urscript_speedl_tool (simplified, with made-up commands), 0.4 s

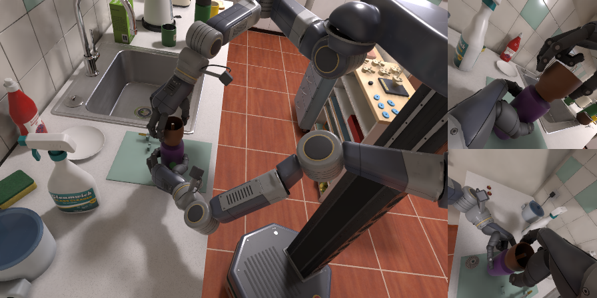R -62 524 533, 1 100 1, -67 1 -74, 69, tips 15 5 124, 24 88 125, 6 89 125, -10 40 66, -21 40 59. L -61 627 529, 8 24 97, 100 -1 -8, 58, tips 15 -10 124, 24 -83 125, 6 -83 125, -10 -43 56, -22 -42 51. Base. Camera 720, 11 73 67, 99 -14 0

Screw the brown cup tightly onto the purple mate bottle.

right: speedl(in_tool([-0.003, 0.002, -0.003, 0.01, 0.00, -1.59]), a=5)
right: rq_move(72)
right: set_thumb([0.000, 0.000, 0.000])
right: set_index([0.000, 0.000, 0.000])
right: set_middle([0.000, 0.000, 0.000])
right: set_ring([0.000, 0.000, 0.000])
right: set_little([0.000, 0.000, 0.000])
left: speedl(in_tool([0.000, 0.000, 0.000, 0.00, 0.00, 0.00]), a=5)
left: rq_move(141)
left: set_thumb([0.000, 0.000, 0.000])
left: set_index([0.000, 0.000, 0.000])
left: set_middle([0.000, 0.000, 0.000])
left: set_ring([0.000, 0.000, 0.000])
left: set_little([0.000, 0.000, 0.000])
set_base([0.000, 0.000, 0.000])
